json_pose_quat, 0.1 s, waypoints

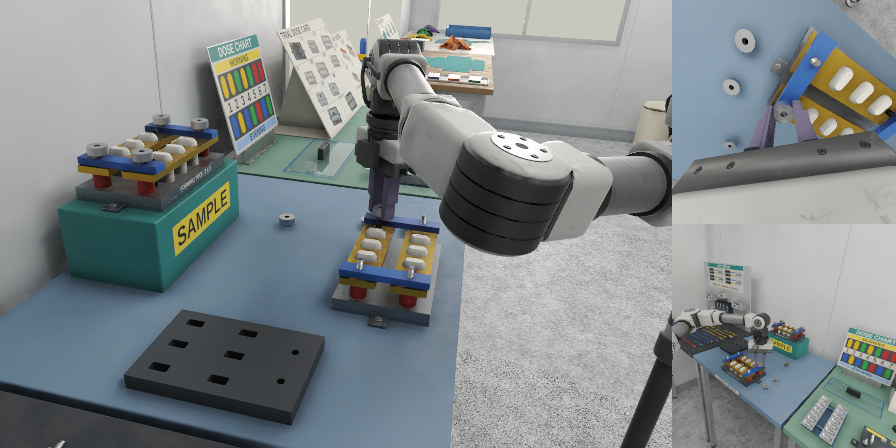R 640 -109 78, 1 0 -100, -62 78 0, 25. Base. Camera 596 683 429, 13 -89 -44, -99 -16 4
{"arm": {"position": [0.640, -0.109, 0.078], "rotation": [0.005, -0.329, 0.944, 0.001], "gripper": 0.025}, "base": [0.000, 0.000, 0.000]}

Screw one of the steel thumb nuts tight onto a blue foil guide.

{"arm": {"position": [0.640, -0.110, 0.078], "rotation": [0.000, 0.024, 1.000, 0.001], "gripper": 0.000}}
